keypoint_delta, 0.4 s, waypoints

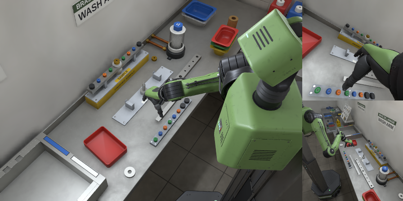R 20 1039 783, 0 100 0, -65 0 76, 72, tips 15 -12 123, 16 105 124, 6 44 74, -10 40 66. Base. Camera 1183, 1 79 62, 100 -1 0

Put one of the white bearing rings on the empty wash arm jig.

R502501500501500498495499504t500500500i500500500m500500501r500500500 B503500620
